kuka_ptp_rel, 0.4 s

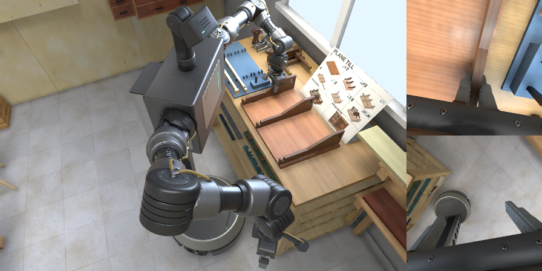R joints -28 133 17 121 -54 22 145, 419 -437 341, 0 0 -100, 0 -100 0, 110. L joints 70 80 -106 110 -57 -15 -27, 321 520 62, 0 -1 -100, -60 80 0, 14. Torso joints 890. Base. Camera 393 -713 1216, -25 56 -79, 95 30 -9

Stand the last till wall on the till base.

L: PTP_REL {A1 -0.60, A2 -0.38, A3 -0.16, A4 -0.70, A5 0.74, A6 0.08, A7 0.25}
L: GRIP(0.0)
